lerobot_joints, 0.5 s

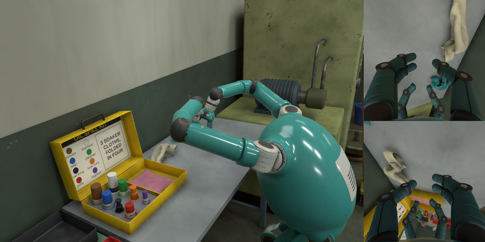R joints 125 67 -77 112 97 -67 -108, 518 -57 994, 29 34 -89, -95 1 -31, 31, tips 0 -25 146, 12 24 147, -12 24 147. L joints 130 58 -80 107 95 -78 -103, 523 44 996, 31 -14 -94, 95 0 32, 32, tips 0 25 146, 12 -24 146, -12 -24 146. Torso joints 385. Base. Camera -203 1201 1643, 51 -78 -37, -85 -53 -6
{"right_j1.pos": 124.8, "right_j2.pos": 66.9, "right_j3.pos": -77.2, "right_j4.pos": 112.0, "right_j5.pos": 97.3, "right_j6.pos": -67.2, "right_j7.pos": -107.6, "right_grip.pos": 25, "right_thumb_x.pos": 0.0, "right_thumb_y.pos": -24.7, "right_thumb_z.pos": 145.7, "right_index_x.pos": 11.5, "right_index_y.pos": 23.8, "right_index_z.pos": 146.8, "right_middle_x.pos": -11.5, "right_middle_y.pos": 23.6, "right_middle_z.pos": 146.8, "left_j1.pos": 130.1, "left_j2.pos": 58.3, "left_j3.pos": -80.0, "left_j4.pos": 107.1, "left_j5.pos": 94.5, "left_j6.pos": -78.2, "left_j7.pos": -102.6, "left_grip.pos": 25, "left_thumb_x.pos": 0.0, "left_thumb_y.pos": 24.8, "left_thumb_z.pos": 145.5, "left_index_x.pos": 11.5, "left_index_y.pos": -24.2, "left_index_z.pos": 146.4, "left_middle_x.pos": -11.5, "left_middle_y.pos": -23.6, "left_middle_z.pos": 146.3, "t1.pos": 385.0, "forward.pos": 0.0, "left.pos": 0.0, "turn_left.pos": 0.0}

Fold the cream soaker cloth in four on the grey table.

{"right_j1.pos": 124.8, "right_j2.pos": 67.6, "right_j3.pos": -77.1, "right_j4.pos": 112.8, "right_j5.pos": 97.3, "right_j6.pos": -67.1, "right_j7.pos": -107.4, "right_grip.pos": 25, "right_thumb_x.pos": 0.0, "right_thumb_y.pos": -24.9, "right_thumb_z.pos": 145.7, "right_index_x.pos": 11.5, "right_index_y.pos": 23.9, "right_index_z.pos": 146.8, "right_middle_x.pos": -11.5, "right_middle_y.pos": 23.0, "right_middle_z.pos": 146.7, "left_j1.pos": 130.5, "left_j2.pos": 58.0, "left_j3.pos": -80.0, "left_j4.pos": 107.5, "left_j5.pos": 94.5, "left_j6.pos": -78.5, "left_j7.pos": -101.9, "left_grip.pos": 25, "left_thumb_x.pos": 0.0, "left_thumb_y.pos": 24.1, "left_thumb_z.pos": 145.5, "left_index_x.pos": 11.5, "left_index_y.pos": -24.3, "left_index_z.pos": 146.4, "left_middle_x.pos": -11.5, "left_middle_y.pos": -23.0, "left_middle_z.pos": 146.0, "t1.pos": 385.0, "forward.pos": 45.6, "left.pos": 43.0, "turn_left.pos": 0.1}
